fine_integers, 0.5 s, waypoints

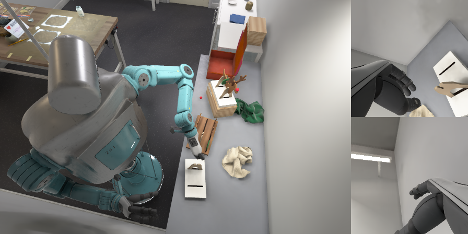R 389 -90 428, 72 69 4, 39 -45 80, 96, tips 15 -12 123, 21 106 124, 4 106 125. L 410 230 220, 32 23 -92, -76 64 -11, 17, tips 15 -31 124, 21 -63 126, 4 -63 126. Base. Camera 472 -92 1108, -28 42 -86, 82 58 1
38926,-8968,42835,13838,15771,21775,9600,1503,-1202,12307,2122,10564,12425,405,10634,12532,40963,22980,22047,-11771,24753,954,1656,1518,-3115,12446,2128,-6272,12583,428,-6271,12582,0,0,0

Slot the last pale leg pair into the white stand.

38925,-8962,42836,13843,15771,21769,9600,1500,-1198,12308,2123,10560,12426,403,10630,12534,37380,32814,22006,-18782,20995,2700,1717,1487,-3119,12454,2131,-6277,12582,431,-6277,12579,-23,7,-1
